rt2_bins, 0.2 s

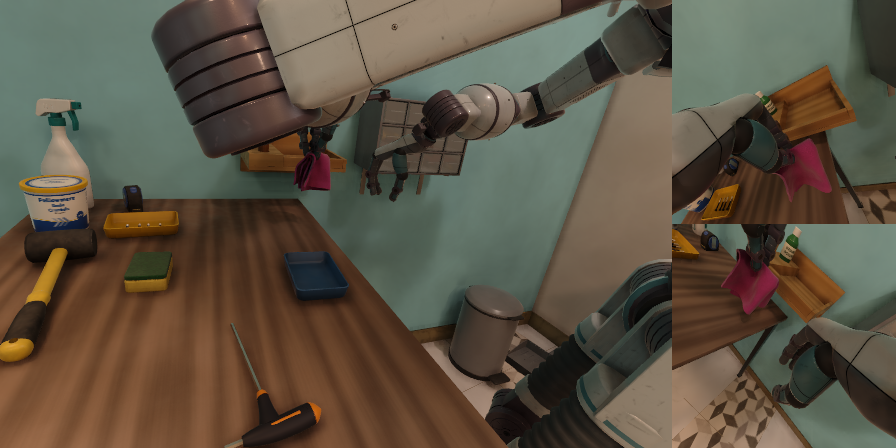R 508 -199 117, 1 1 -100, 98 -21 1, 41, tips 22 28 153, 30 89 155, 6 89 154. L 673 -76 211, 24 -13 -96, -90 34 -27, 0, tips 25 -43 154, 29 -65 156, 6 -60 154. Base. Camera 143 666 356, 47 -81 -35, -84 -54 11

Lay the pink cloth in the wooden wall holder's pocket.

0 128 128 128 128 128 128 168 128 128 128 128 128 128 128 128 128 125 116 135 128 120 104 255 128 128 128 128 128 128 128 128 128 128 128 128
